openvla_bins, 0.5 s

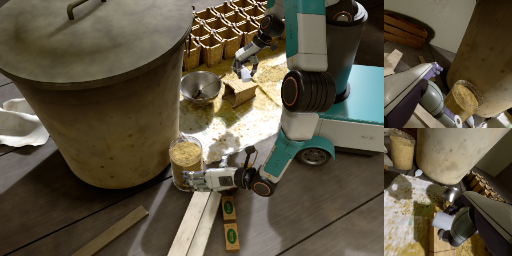R 215 -219 1634, 6 79 61, -100 9 -1, 35, tips 15 19 122, 24 68 123, 7 69 123, -8 29 66, -17 31 58. L 41 115 1272, -37 -29 88, 90 -34 27, 93, tips 15 32 109, 21 -125 104, 4 -126 109, -13 -126 105, -30 -120 82. Camera 1204, -4 -69 -72

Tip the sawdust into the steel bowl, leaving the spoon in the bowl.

121 163 100 123 79 75 54 128 128 128 128 128 128 128 128 128 128 128 128 128 128 128 128 128 128 128 128 128 255 128 128 128 128 128 128 128 128 128 128 128 128 128 128 128
